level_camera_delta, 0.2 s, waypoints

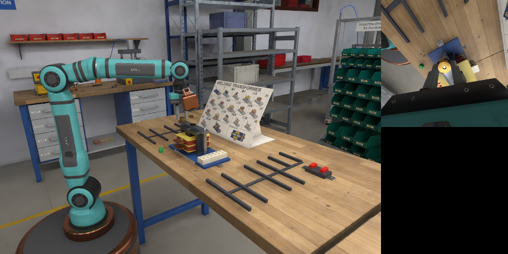R -51 350 1221, 0 100 0, 96 0 29, 29. Base. Camera 495, -1 31 95, 100 3 0

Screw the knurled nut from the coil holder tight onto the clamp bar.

R501500501500512500471 B500500500
